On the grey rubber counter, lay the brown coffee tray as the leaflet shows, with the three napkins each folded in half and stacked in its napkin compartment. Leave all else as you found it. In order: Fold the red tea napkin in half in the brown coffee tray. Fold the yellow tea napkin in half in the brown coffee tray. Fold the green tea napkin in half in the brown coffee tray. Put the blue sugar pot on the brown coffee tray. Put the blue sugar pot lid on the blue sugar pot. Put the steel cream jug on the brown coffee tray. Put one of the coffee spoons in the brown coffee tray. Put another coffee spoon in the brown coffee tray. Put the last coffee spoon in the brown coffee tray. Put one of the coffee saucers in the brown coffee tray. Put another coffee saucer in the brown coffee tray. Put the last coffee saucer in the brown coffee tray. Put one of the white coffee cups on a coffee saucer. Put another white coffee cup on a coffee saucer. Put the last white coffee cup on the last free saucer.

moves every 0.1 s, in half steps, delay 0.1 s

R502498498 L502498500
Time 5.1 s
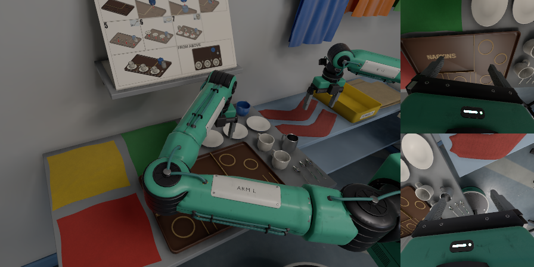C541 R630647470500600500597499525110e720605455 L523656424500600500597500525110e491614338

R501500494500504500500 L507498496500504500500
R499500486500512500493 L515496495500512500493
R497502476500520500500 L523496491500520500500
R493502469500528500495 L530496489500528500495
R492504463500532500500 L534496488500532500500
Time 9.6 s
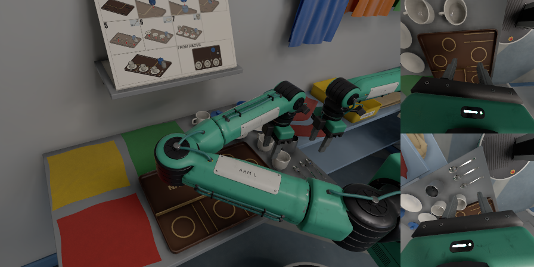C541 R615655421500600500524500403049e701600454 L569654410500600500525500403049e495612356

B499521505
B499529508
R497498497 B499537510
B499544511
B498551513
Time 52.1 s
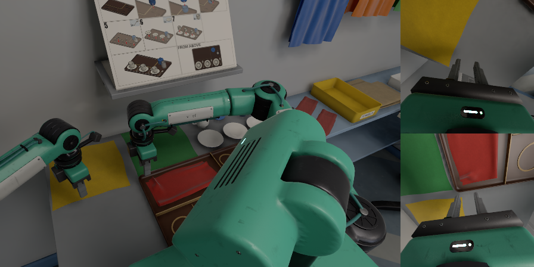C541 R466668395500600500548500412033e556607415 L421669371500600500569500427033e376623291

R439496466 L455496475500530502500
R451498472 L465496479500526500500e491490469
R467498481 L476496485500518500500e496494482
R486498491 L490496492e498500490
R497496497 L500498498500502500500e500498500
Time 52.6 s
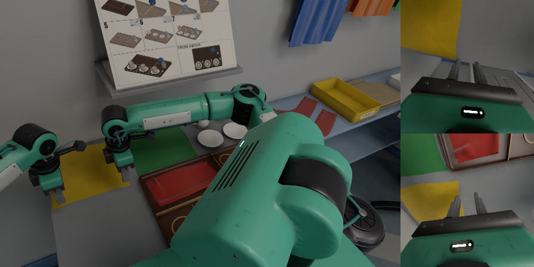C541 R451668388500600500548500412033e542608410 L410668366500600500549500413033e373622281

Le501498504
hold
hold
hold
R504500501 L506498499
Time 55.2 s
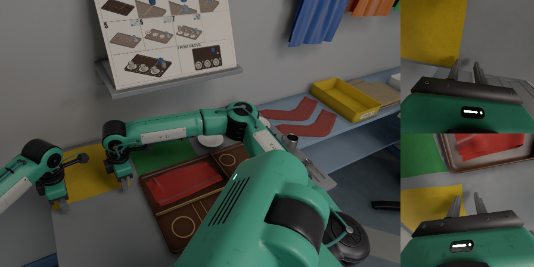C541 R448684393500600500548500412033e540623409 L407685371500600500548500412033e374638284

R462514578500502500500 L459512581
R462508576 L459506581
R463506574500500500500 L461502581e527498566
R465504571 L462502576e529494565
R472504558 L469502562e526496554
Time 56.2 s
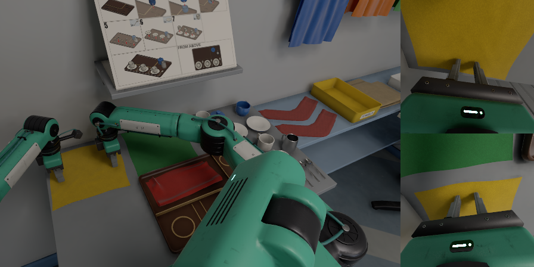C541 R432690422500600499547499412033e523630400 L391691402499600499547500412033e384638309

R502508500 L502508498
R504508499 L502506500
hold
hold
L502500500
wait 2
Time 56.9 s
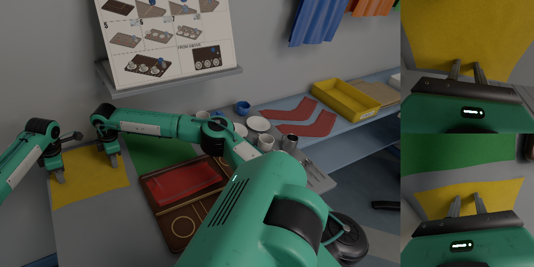C541 R432691422500600500547500412033e523631400 L391693401499600500547500412033e384640309

L502502500
L502504500
L502506500
hold
hold
R504508499500500500493 L502506500500500500493
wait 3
R502508502500500500492 L500506500500500500493
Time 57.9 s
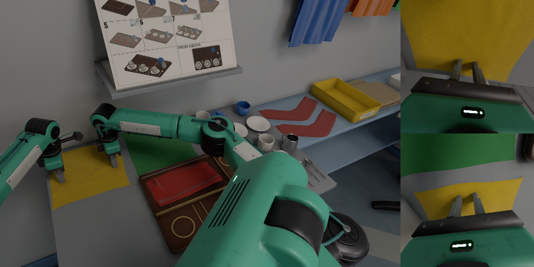C541 R432691422500600500547500412027e523631400 L391693401499600500547500412026e384640309

hold
hold
hold
R502508500500500500493 L500506500500498500493
hold
hold
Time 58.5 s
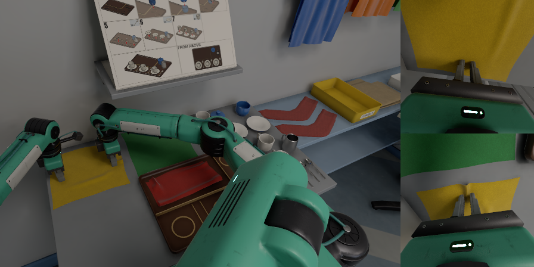C541 R432691422500600500547500412015e522631400 L391693401500600500547500412014e384640309

hold
R504508499500500500493 L502506500500500500493
R504508499500500500493 L502506500500500500493
L502506500500500500495
hold
hold
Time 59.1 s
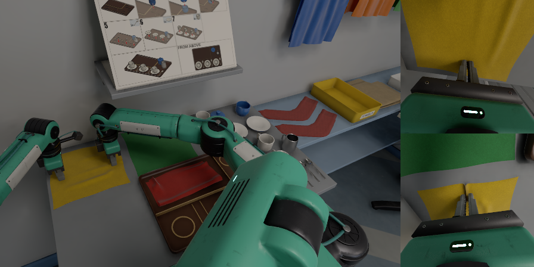C541 R432691422500600500547500412007e523631400 L391693402500600500547500412005e384640309

hold
hold
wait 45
R502506502500500500506 L502504500500500500511
R502506502500500500526 L502502500500500500533
R504502501 L502500498
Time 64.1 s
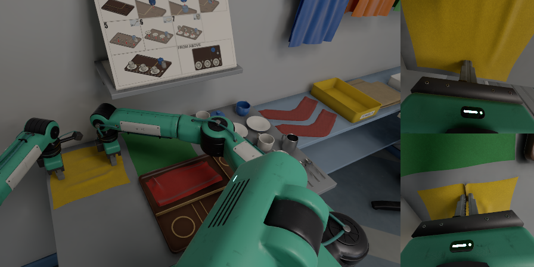C541 R432691422500600500548500412009e523631400 L391693402500600500547500412000e384640309

R503500497500500498511 L502498498500500500517
R505494495 L502490498
R503488497500500500509 L502486498500500502510
R509488502 L499486496
R515492503500500502509 L495492495500500500509
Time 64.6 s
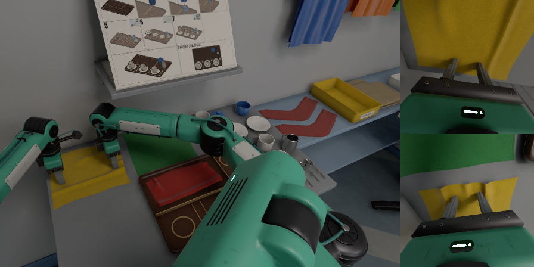C541 R432690422501600500547500412049e523630400 L391692402500600500547500412049e384639309

R517498504 L490496494
R513498505 L492500494
R509502502 L497502495
R506504501 L500504498
R504508499 L502506500
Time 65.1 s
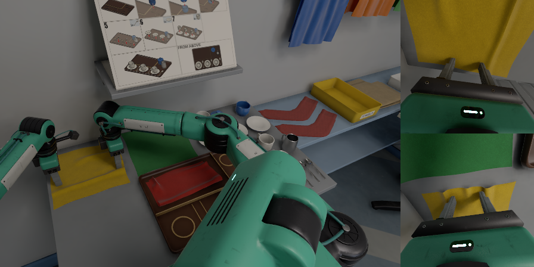C541 R435690424500600500548500412058e526630402 L389691400500600500547500412058e383639307

R504508499 L502508500
R504506499 L502508500
R504506499 L502504500
L504504499
hold
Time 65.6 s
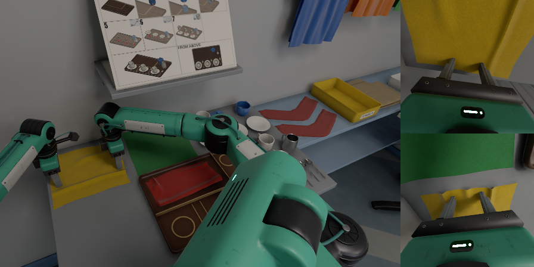C541 R435691424500600500547500412058e526631402 L389693400500600500547500412058e383640307

hold
R504506499500500500492 L502504500500500500492
hold
hold
hold
R502506500500500500492 L502504500500500500492
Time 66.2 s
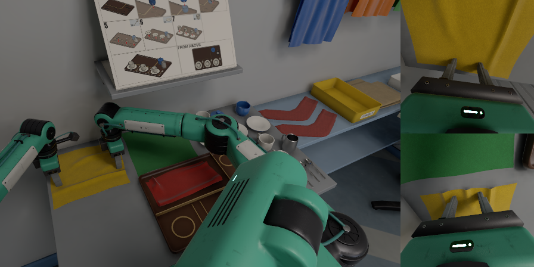C541 R435691423500600500547500412051e526631402 L389693400500600500547500412051e383640308

hold
hold
hold
R502506500500500500490 L502504500500500500492
R502506500500500500490
hold
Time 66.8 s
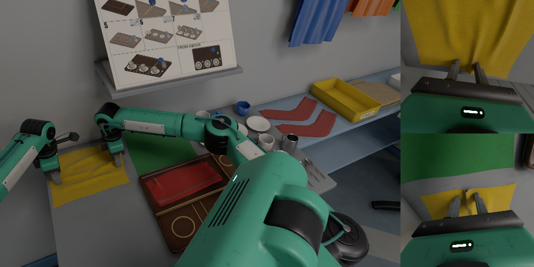C541 R435691424500600500547500412034e525631402 L389693400500600500547500412036e383640308

hold
R502506500500500500493 L502504500500500500491
hold
hold
hold
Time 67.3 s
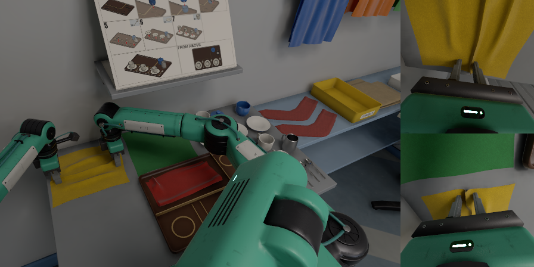C541 R435691424500600500547500412028e525631401 L389693400500600500547500412027e383640308

R504506499500500500491 L502504500500500500492
hold
hold
hold
R502506500500500500492 L502504500500500500492
hold
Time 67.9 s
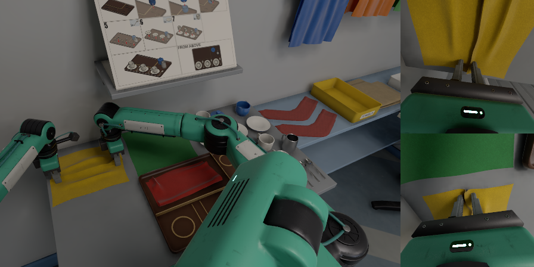C541 R435691424500600500547500412020e525631402 L389693400500600500547500412020e383640308

hold
hold
R502506500500500500494 L502506500498500500493
R502506500500500500494 L502506500498500500493
L502504498498500500495
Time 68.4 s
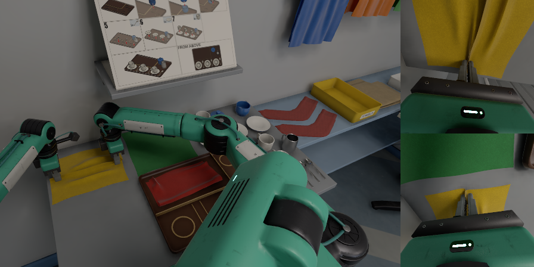C541 R435691424501600500547500412005e525631401 L389693400500600500547500412003e383640308

hold
L502504498500500500500
hold
hold
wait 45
R502500500503500503500 L502498498502500502500
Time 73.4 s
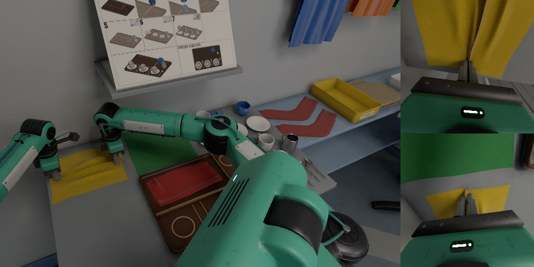C541 R435691424501600500547500412005e525631401 L389693400500600500547500412002e383640308

R502492502508500506500 L503488497507500505500
R502480502514500507495 L503478497514500507500
R502470500516500509500 L503466495516500509500
R501466496519500512500 L505464493521500510500
R503466497523500513500 L507466494523500513500
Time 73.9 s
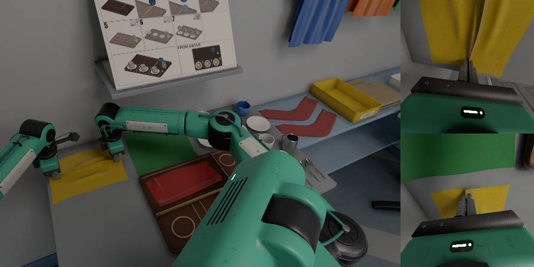C541 R435688424496600508547509412002e529628404 L389689400495600508547510412002e381639303

R505468493528500514500 L506470492526500515500
R508468490528500516500 L508468488528500516500e481492453
R511464483526500515500 L511464483528500514500e484492454
R514458479525500513500 L514458479525500513500e484492456
R515448474521500512500 L514450472521500510500e486486458
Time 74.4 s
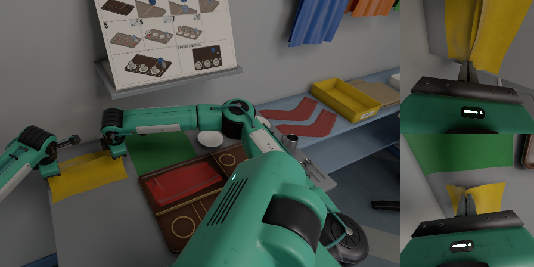C541 R436680422483594531544535418002e538619408 L390681398482593531544536418002e376637291

R519446467514500507500 L519446465514500509500e489488461
R524434460509500504500 L526436461510500506500
R532440452505500503500 L533442454
R542446448500500500500 L540446448
R548450450 L548450448498500498500
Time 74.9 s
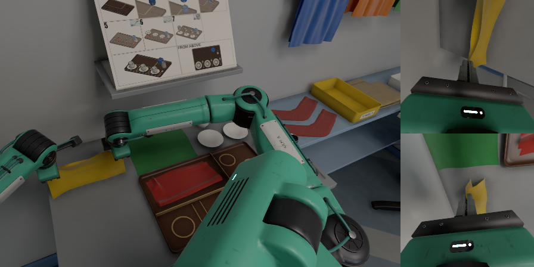C541 R441665412477587543541549423002e544608408 L396666388476587543541549423002e373633281

R557462461495500497500 L557462461495500497500
R565476477493500497500 L567476477493500497500
R581486496493500495500 L583486494493500497500
R595490505493500495500 L595490503493500497500e519480565
R601492512 L601492512493500497500
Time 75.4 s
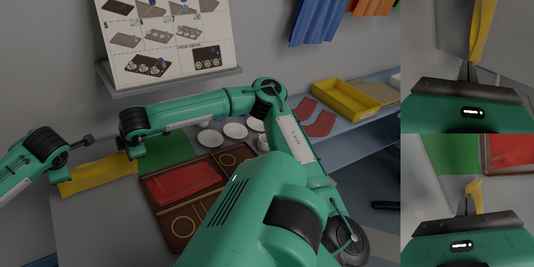C541 R457657404478589540542545422002e557602411 L411658380478589540542546422002e373629283

R602496518495500497500 L600494517
R598498527e596504509 L596498526498500498500
R594500534 L593500532498502498500
R591500541498502498500 L591500539
R588502544 L587500542
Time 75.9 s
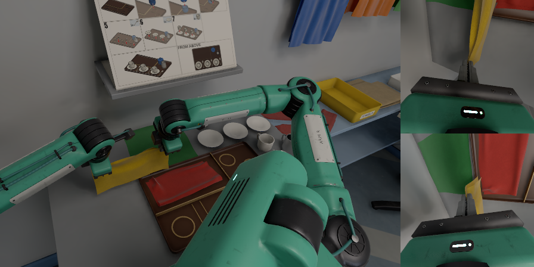C541 R482656410480591537543542420002e583603414 L437657386480591536543542420002e381625304

R583500543 L581500543500500500500
R577500540500500498500 L577500540e550490569
R568502538 L568502536
R561504535e562512486 L559502534
R554506531502500500500 L552506531502500500500
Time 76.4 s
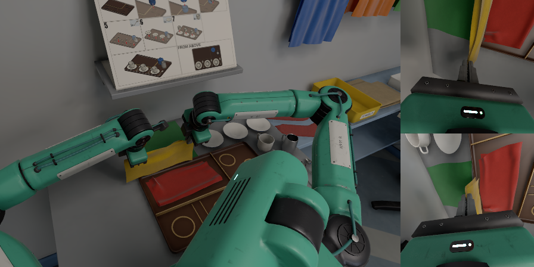C541 R503657421481591536543540419002e606608412 L458658397480591536543541419002e395623324

R547504528 L547506528
R536504523502500502500 L535506521
R522504516 L521504514502500502500
R510502506502500500500 L509502504
R502498500
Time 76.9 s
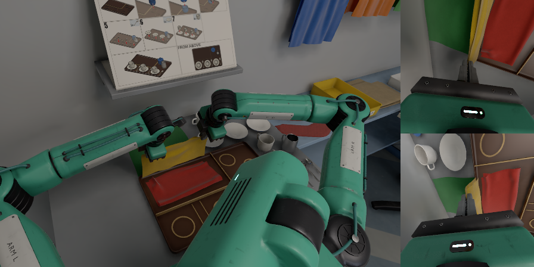C541 R514659429480591536543542420002e618611409 L469660405480591537542542420002e404623333

hold
hold
hold
hold
R497498497 L497498497
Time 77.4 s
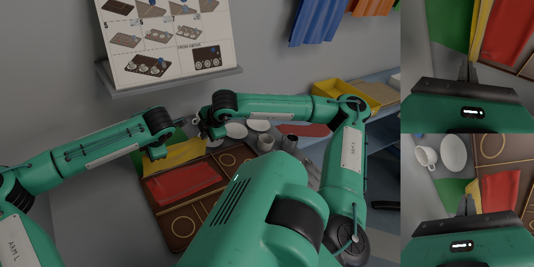C541 R515659429480591537543542420002e618611409 L469660405479591537542542420002e404623334

hold
R497496497 L497498497
L497498497
hold
R500498498
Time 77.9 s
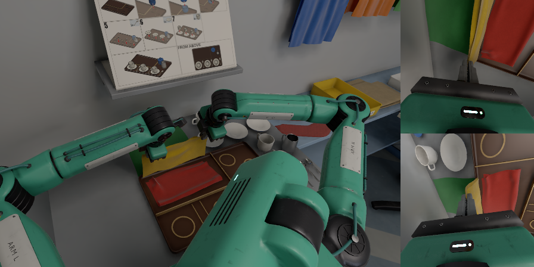C541 R514659429480591537543542420002e618611409 L468660405479591537542542420002e404623333

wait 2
R502504500 L502502498
R502510500 L504510499
R504518501502500502500 L506518499
R507524503 L506524501502500502500
R510524500502500502500 L510524498504500501500
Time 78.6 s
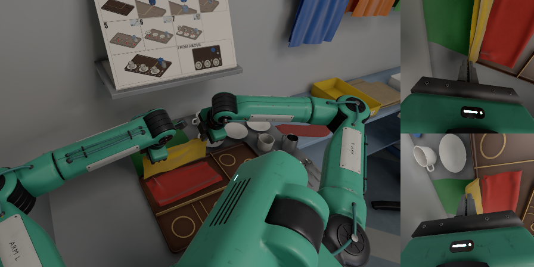C541 R515662429480590537543543420002e618612409 L469663405479591537542542420002e404624334

R511522493504500501500 L511524493504500501500
R513520483504500501500 L511520483
R514518472504500501500 L512518471503500503500
R515518466504500501500 L514518464505500503500
R514520464504500501500e513504495 L514520464505500503500e496506501
